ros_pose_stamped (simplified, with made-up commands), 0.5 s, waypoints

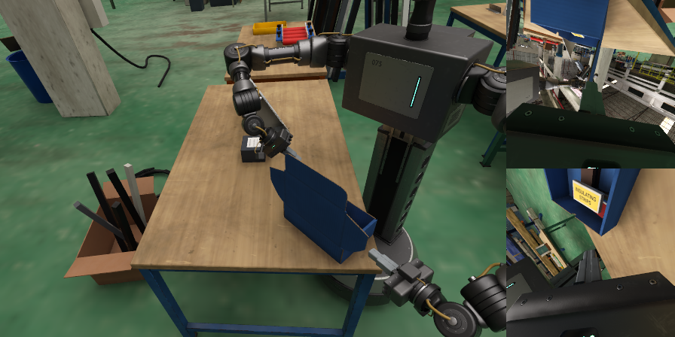R 398 -152 969, -46 59 -66, 28 -61 -74, 0. L 535 251 959, -16 -98 -14, 99 -16 0, 0. Base. Camera 995 406 1633, -44 -62 -65, -77 64 -9
right_pose: {position: {x: 0.3980, y: -0.1524, z: 0.9685}, orientation: {x: -0.883, y: -0.229, z: 0.160, w: 0.378}}
right_gripper: {position: 0.0000}
left_pose: {position: {x: 0.5351, y: 0.2507, z: 0.9586}, orientation: {x: 0.574, y: 0.488, z: -0.502, w: 0.424}}
left_gripper: {position: 0.0000}
base: {forward: 0.0000, left: 0.0000, turn_left: 0.000}

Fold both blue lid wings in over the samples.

right_pose: {position: {x: 0.4404, y: -0.1958, z: 0.9712}, orientation: {x: -0.842, y: 0.035, z: 0.303, w: 0.444}}
left_pose: {position: {x: 0.5350, y: 0.2505, z: 0.9588}, orientation: {x: 0.574, y: 0.488, z: -0.502, w: 0.424}}
base: {forward: -0.0001, left: 0.0000, turn_left: 0.000}
